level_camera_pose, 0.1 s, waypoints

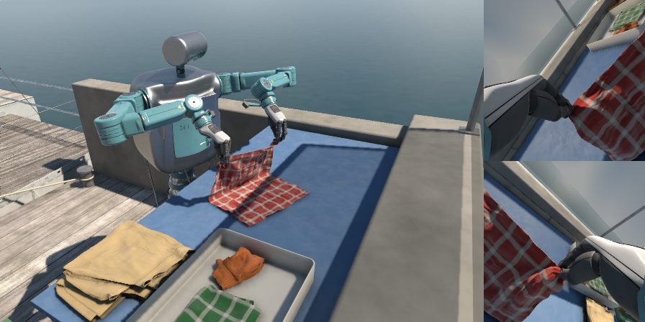R -78 555 1090, 10 99 -10, 73 -14 -66, 0, tips 13 44 123, 22 48 125, 4 45 124. L 131 554 1267, 9 99 -12, -55 15 82, 0, tips 14 -47 123, 21 -50 126, 4 -46 125. Base. Camera 752, -1 46 89, 100 3 0
R480639522510599490573486434000t500500500i500500500m500500500 L533639567509599488445515582000t500500500i500500500m500500500 B500500500

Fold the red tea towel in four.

R483641520509599490573487433000t507532482i496475486m501492494 L535641564508599489445513583000t506468481i497525487m502511493
